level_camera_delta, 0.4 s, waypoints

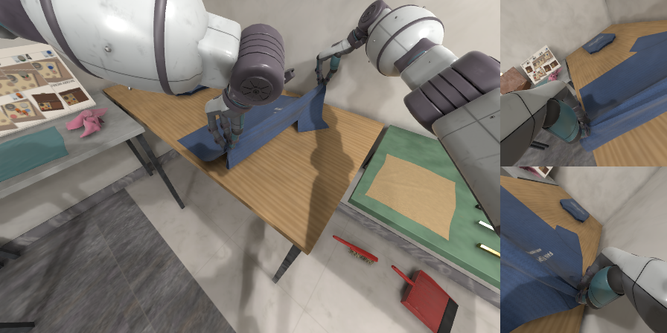R 340 308 824, 7 99 10, -75 -2 66, 0, tips 22 44 155, 30 65 156, 6 63 156. L -64 309 378, -1 100 1, 75 2 -66, 0, tips 21 -45 154, 30 -64 155, 6 -61 153. Base. Head -3 48. Camera 458, 0 74 67, 100 0 0

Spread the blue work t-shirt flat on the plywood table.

R500486501500500500500t501520494i499487495m500493497 L495486502500500500500t504469487i499523490m501507496 B500500500
